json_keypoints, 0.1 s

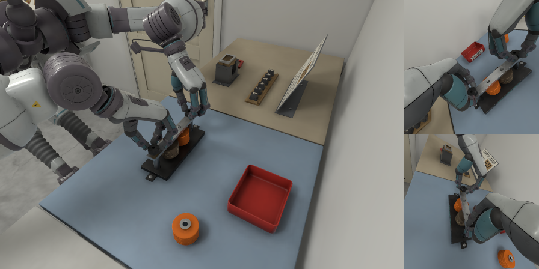R 695 -86 948, 0 0 -100, 55 84 0, 11, tips 28 44 152, 33 68 152, 9 82 154. L 701 91 945, -1 -1 -100, -97 23 0, 21, tips 20 -37 153, 34 -79 154, 9 -79 154. Base. Camera 1019 -399 1373, -36 65 -67, 87 49 0
{"right": {"points": [694.6, -85.1, 1067.7, 686.2, -98.5, 947.7, 703.1, -72.7, 947.6], "thumb": [28.3, 43.9, 151.9], "index": [32.7, 68.1, 152.0], "middle": [8.9, 82.0, 154.3]}, "left": {"points": [702.0, 91.7, 1064.8, 681.3, 95.6, 944.8, 721.3, 85.9, 944.7], "thumb": [20.1, -37.5, 152.6], "index": [34.4, -79.3, 154.0], "middle": [9.0, -78.7, 154.2]}, "base": [0.0, 0.0, 0.000]}

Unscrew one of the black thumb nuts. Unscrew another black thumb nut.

{"right": {"points": [700.1, -86.1, 1070.5, 697.6, -95.5, 950.5, 702.4, -76.0, 950.6], "thumb": [23.3, 52.7, 149.0], "index": [32.8, 70.3, 152.7], "middle": [8.8, 75.4, 152.3]}, "left": {"points": [703.3, 88.8, 1065.9, 690.1, 87.6, 945.9, 715.8, 90.3, 945.8], "thumb": [24.9, -62.9, 144.2], "index": [32.2, -67.5, 150.1], "middle": [8.4, -66.0, 148.6]}, "base": [0.2, 0.1, 0.000]}
